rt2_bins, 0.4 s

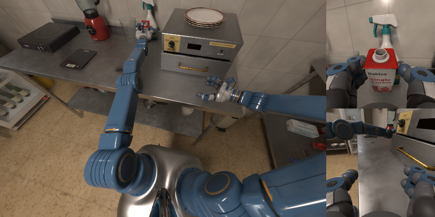R 457 -98 88, 33 92 -21, 94 -34 0, 85, tips 0 -55 116, 15 53 117, -15 53 117. L 870 356 136, 97 20 14, 21 -98 0, 48, tips 0 37 116, 16 -34 117, -15 -34 117. Camera 47 17 495, 51 13 -85, 25 -97 0

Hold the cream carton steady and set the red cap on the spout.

0 128 128 128 128 128 128 64 128 128 128 128 128 128 128 128 128 128 128 109 128 127 128 181 128 128 128 128 128 128 128 128 128
